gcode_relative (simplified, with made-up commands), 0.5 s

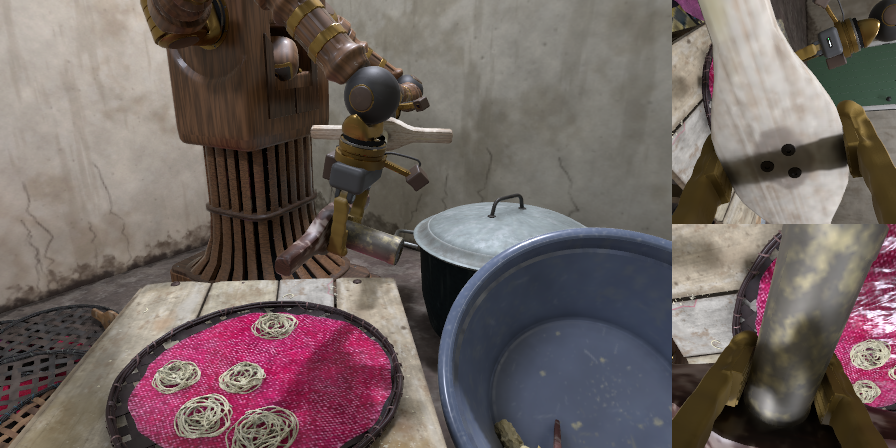R 496 -376 174, -22 -1 -97, 14 -99 -2, 35. L 396 -73 271, 36 -89 -28, 15 -24 96, 68. Camera 850 -939 435, -51 79 -34, 84 54 -4

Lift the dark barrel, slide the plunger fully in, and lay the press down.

T1 G91 G1 X-7.6 Y36.6 Z15.0 A-0.9 B1.3 C-20.8 S0.5
T2 G91 G1 X0.0 Y0.0 Z0.0 A0.0 B0.0 C0.0 S58.5
